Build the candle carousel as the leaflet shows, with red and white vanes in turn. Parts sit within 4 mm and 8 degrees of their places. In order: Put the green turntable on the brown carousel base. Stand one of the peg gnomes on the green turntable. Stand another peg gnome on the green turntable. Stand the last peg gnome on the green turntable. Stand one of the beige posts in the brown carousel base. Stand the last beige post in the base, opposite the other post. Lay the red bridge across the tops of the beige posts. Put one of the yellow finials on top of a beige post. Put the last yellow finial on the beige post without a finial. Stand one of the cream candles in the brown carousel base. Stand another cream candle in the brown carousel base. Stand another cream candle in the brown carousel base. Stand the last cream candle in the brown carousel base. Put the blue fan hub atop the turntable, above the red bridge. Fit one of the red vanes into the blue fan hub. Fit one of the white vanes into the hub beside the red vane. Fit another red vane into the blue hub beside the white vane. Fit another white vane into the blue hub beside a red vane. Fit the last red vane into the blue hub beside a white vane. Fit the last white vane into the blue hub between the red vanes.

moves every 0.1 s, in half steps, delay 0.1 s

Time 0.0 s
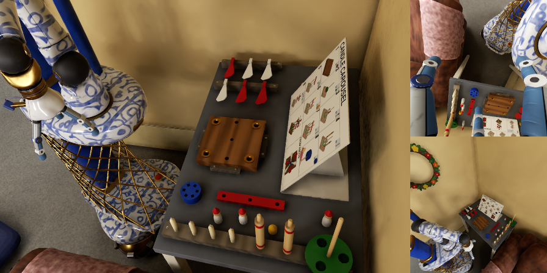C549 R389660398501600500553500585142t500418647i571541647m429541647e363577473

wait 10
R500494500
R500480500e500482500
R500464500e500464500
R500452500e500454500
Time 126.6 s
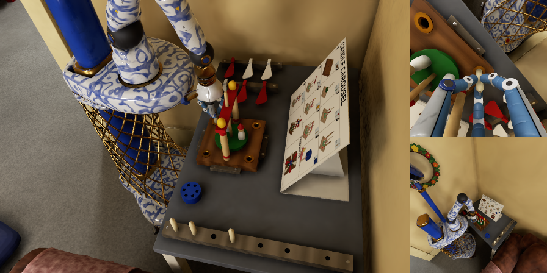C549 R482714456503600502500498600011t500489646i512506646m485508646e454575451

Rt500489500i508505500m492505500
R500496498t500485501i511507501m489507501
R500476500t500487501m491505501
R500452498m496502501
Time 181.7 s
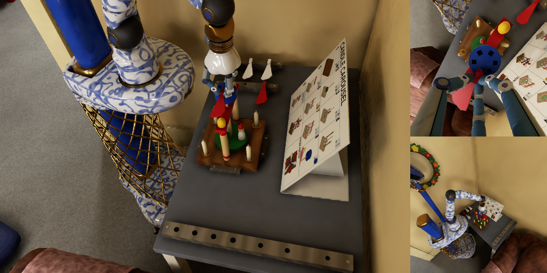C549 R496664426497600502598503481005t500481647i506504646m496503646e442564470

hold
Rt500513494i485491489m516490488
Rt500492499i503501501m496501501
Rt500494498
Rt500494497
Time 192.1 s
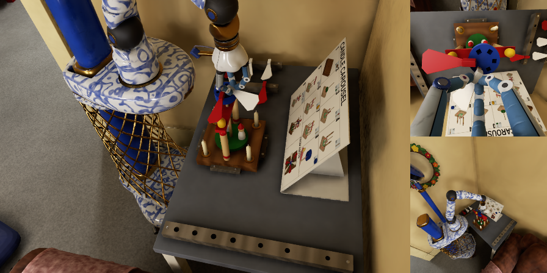C549 R502663428505600508573492568005t500481646i506504646m495504645e441564468

R500512500
R500510502
hold
hold
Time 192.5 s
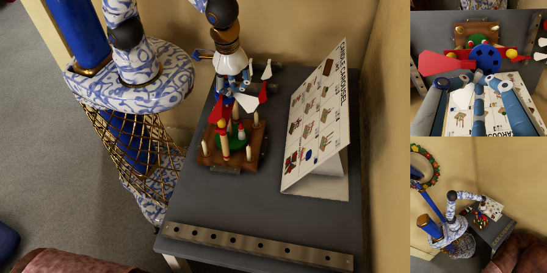C549 R502665429504600508573492568005t500481646i506504646m495504645e442565467

hold
Rt500494499i503501501m496501501
Rt500493498
hold
Rt500493498
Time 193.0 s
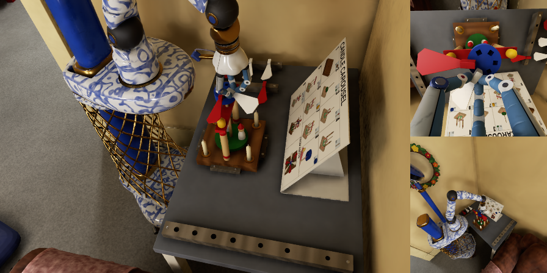C549 R503665429505600508573492568010t500477646i507504647m493504646e442565467

Rt500495501
Rt500497502
Rt500500502
hold
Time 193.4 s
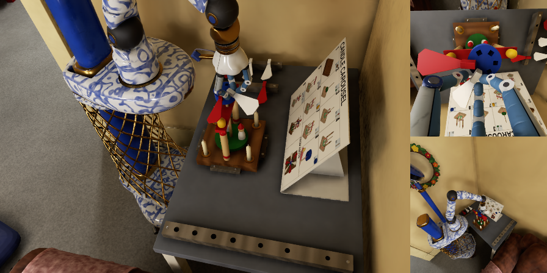C549 R503665429505600508573492568016t500471646i509505647m492505646e442565467

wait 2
R500480498t500503500i513508499m487508500
R504462502t500498500i518511499m482510500
R516460523t500494500i519511500m481511500
R532472549500502500500
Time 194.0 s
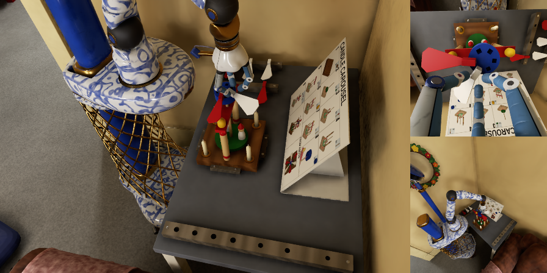C549 R503661429505600507573491568028t500473646i517510646m483510646e441564468

R546494574500510502500
R549518586500522504500
R545544588502538504500
R535564581502548504500
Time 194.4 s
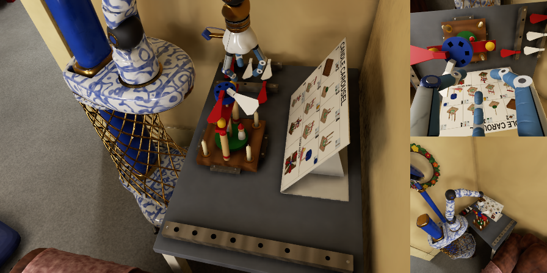C549 R511659442504600507578493562051t500466646i529517647m471517646e443564472

R529574579502552504500
R528578577502554504500
R528578577504554504500
R530578577504554504500
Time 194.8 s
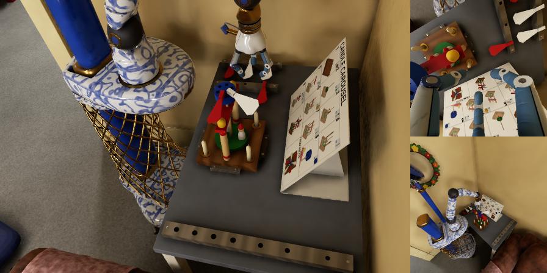C549 R518674459502600507595496529051t500466646i529517647m471517646e451566473

R530576577504552504500
R530574577504552502500
R530574577504546500500
R530574575504536500500
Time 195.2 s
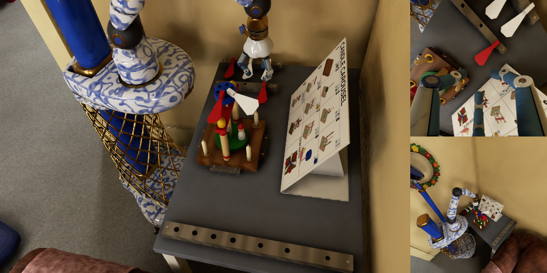C549 R524691476501600509600499491051t500466646i529517647m471517646e465572476

R528576573502522500500
R527576564
R517564542
R508550519
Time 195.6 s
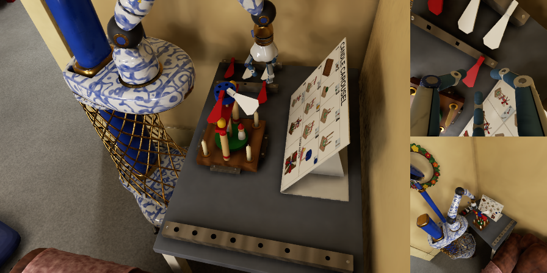C549 R530707491502600509596500474051t500466646i529517647m471517646e478581482

R504526504
hold
R498500500
hold
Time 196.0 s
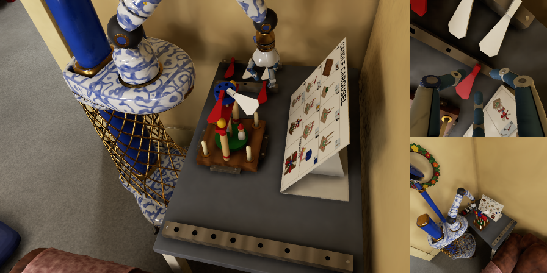C549 R532713493503600510597500474051t500466646i529517647m471517646e482586483

hold
R500498500
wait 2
R500516500t500502500i497499500m502499500
R500532500500500498500t500504500i496497500m504498500
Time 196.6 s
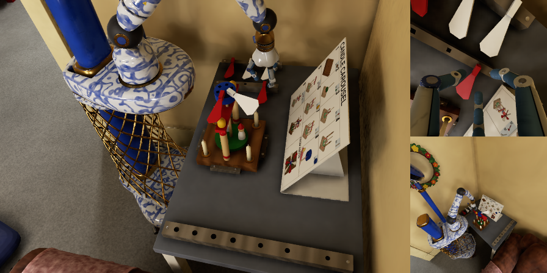C549 R531713493503599510597500474051t500466646i529517647m471517646e482585483

R500538500i496497500
R500532500t500504500i496497500m504498500
R500518500t500504500i495498500m504498500
Rt500504500i495498500m504498500
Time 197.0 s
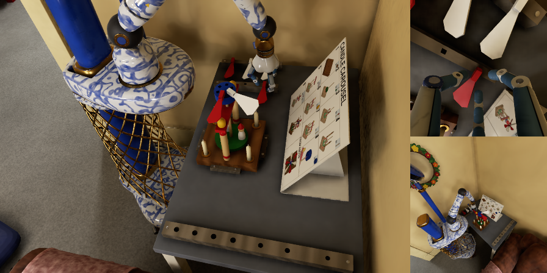C549 R531720493503599510597499474043t500470646i525514647m475515646e486590482

R498500500t500504500i495498500m504498500
Rt500504500i496497500m504498500
Rt500504500i496497500m504498500
Rt500504500i496497500m504497500
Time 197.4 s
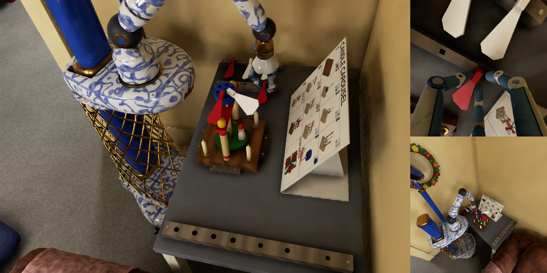C549 R531721493504599510597499474032t500475646i520512647m479513646e486590482

Rt500504500i495497500m504497500
Rt500504500i495497500m504497500
Rt500504500i495497500m504498500
Rt500504500i495497500m504498500
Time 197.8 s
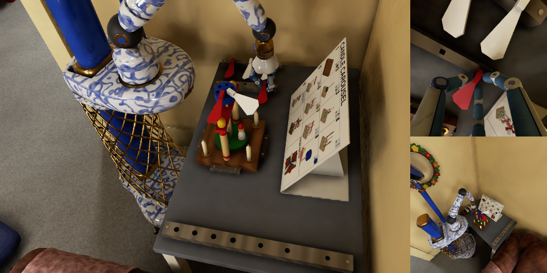C549 R531721493504599510597499474021t500480646i515508647m483510646e486590482

Rt500499500i495497500m504497500
Ri495497499m504497500
Ri494496499m504497500
Ri494496499m504497500
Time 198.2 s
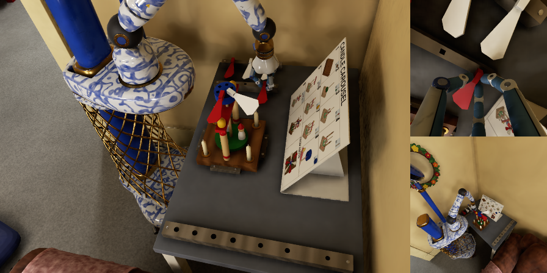C549 R531721493504599510597499474015t500480647i510506647m488508647e486590482

Rm505497500
Rm505497500
Rm505497500
Rt500505498i494496496m505497496
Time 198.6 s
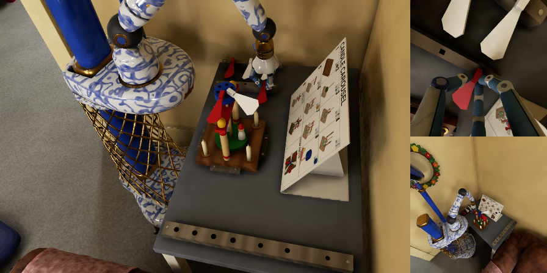C549 R531721493504599510597499474010t500479647i506504647m492505647e486590482

R500492498t500512495i485491490m514492490
R500484498t500519491i477486482m521487483
R500474498t500520490i475486480m522487482
R500472500i476486481
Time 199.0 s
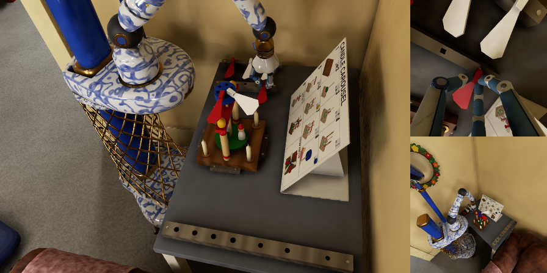C549 R531720493504599510597499474006t500480646i505503647m494504646e485589482

R500480500
R500492500
hold
hold
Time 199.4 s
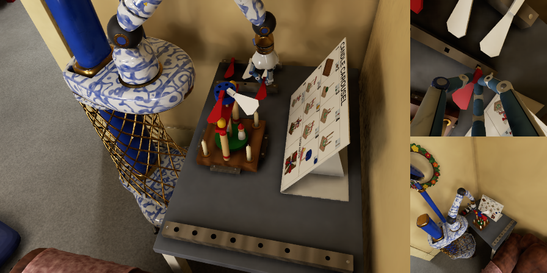C549 R531716493504599510597499474005t500481646i505503646m494503646e483587482

R491480483500492500500
R483458464500480500500
R478444454498464500500
R478442450496450500500
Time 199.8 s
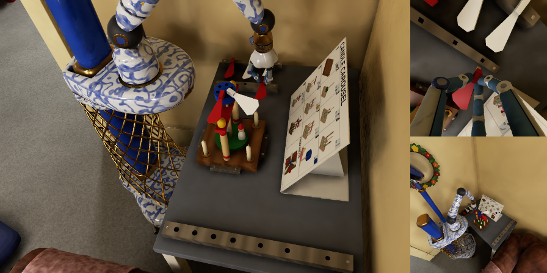C549 R529710488503599510599499483005t500481646i505503646m494503646e480584480

R478438450496440500500e454464478
R478436448496438498500e450466480
R480434450494438497500e448468477
R484432450494436497500e448470477
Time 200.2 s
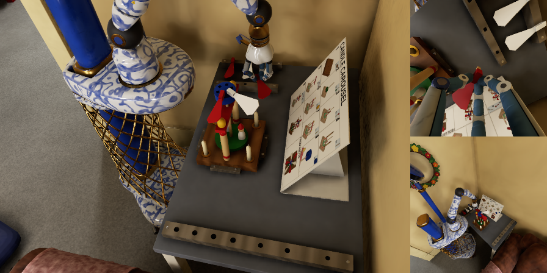C549 R524697478501600507596497526005t500481646i505503646m494503645e470576474

R486432453496436498500e451472484
R486430453498436498500
R486430451498438496500
R484432448498438496500
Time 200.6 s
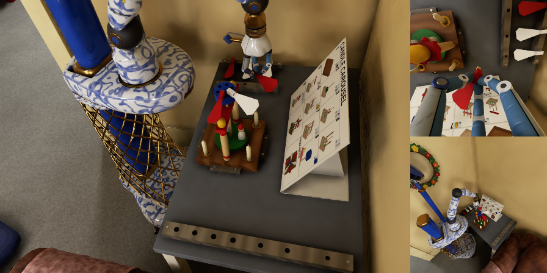C549 R521682468501600505575496566005t500481646i505503646m494503645e459570471

R480434448498436496500
R476438448498436496500
R473442445500436496500
R467446443502436496500
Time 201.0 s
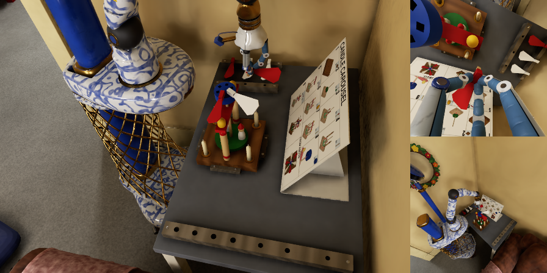C549 R517669457503600505538495593005t500481646i505503646m494503645e448565470

R463452441503436494500
R459458440503438494500
R457466440502446496500
R458476446500458498500
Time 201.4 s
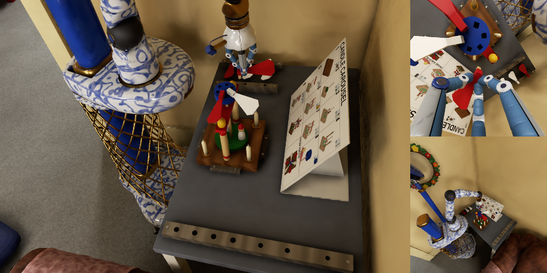C549 R509659444504600508493492599005t500481646i505503646m494503645e439563470

R469494461500474500500
R482508478500488500500
R493512489
hold
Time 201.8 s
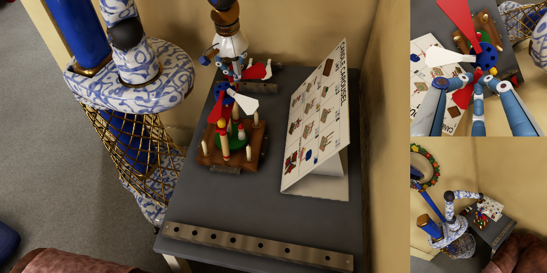C549 R503658437504600509477492597005t500481646i505503646m494503645e437563469

hold
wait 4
R500502500
R500506502
R502508502
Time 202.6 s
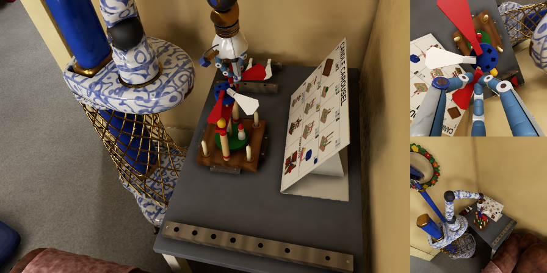C549 R503659437504600509477492597005t500481646i505503646m494503645e437563469

R502510502
R500512500
R500512500
R500510502
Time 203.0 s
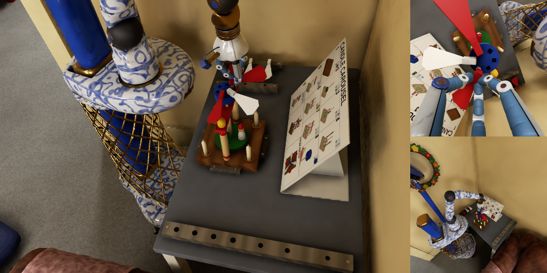C549 R503661437504600509477492597005t500481646i505503646m494503645e437563468

R500510502
R500512502
R500510500
R500506500
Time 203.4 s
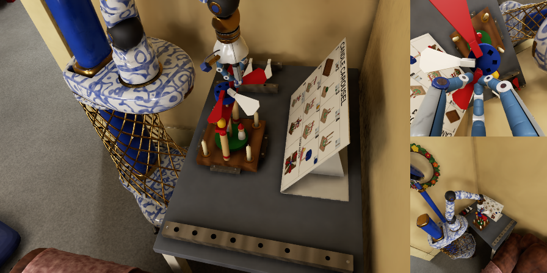C549 R503663438504600509477492597005t500481646i505503646m494503645e438563467

hold
hold
Rt500511495i483490487m515492490
Rt500491499i504502500m497502501
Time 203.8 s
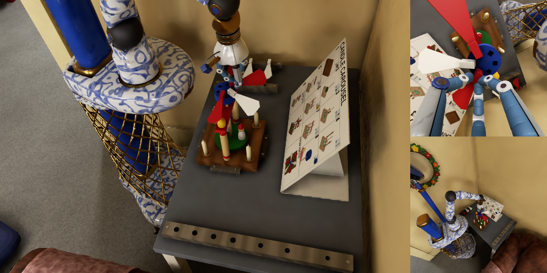C549 R503664438504600509477492597005t500481646i505503646m494503645e438563467

Rt500493498
Rt500494498
Rt500494500
Rt500497501
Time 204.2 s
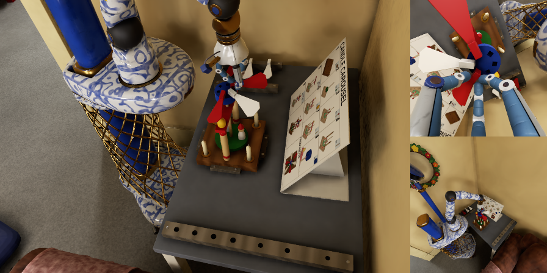C549 R503664438504600509477492597014t500474644i508504646m492505646e438563467

Rt500499502
hold
hold
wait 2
R500480500t500503500i513508500m487508500
